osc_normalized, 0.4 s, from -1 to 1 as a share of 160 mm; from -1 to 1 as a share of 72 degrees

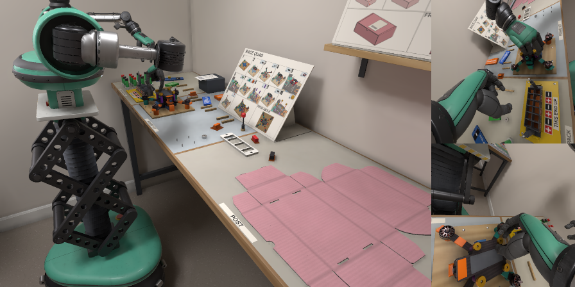R 359 134 94, 0 0 -100, -79 61 0, 22, tips 15 28 124, 24 66 125, 7 65 125, -10 40 66, -21 39 60. L 384 354 185, 0 0 -100, -64 77 0, 21, tips 15 -22 125, 16 -72 125, 6 -44 75, -10 -40 66, -21 -39 60. Base. Camera 2 -1163 494, 40 79 -47, 89 -46 -1

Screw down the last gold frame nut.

[-0.008, 0.003, 0.001, 0.001, 0.003, 0.456, 0.54, 0.000, 0.000, 0.000, 0.000, 0.000, 0.000, 0.000, 0.000, 0.000, 0.000, 0.000, 0.000, 0.000, 0.000, 0.000, 0.000, 0.000, 0.000, 0.000, 0.000, 0.000, 0.57, 0.000, 0.000, 0.000, 0.000, 0.000, 0.000, 0.000, 0.000, 0.000, 0.000, 0.000, 0.000, 0.000, 0.000, 0.000, 0.000, 0.000, 0.000]
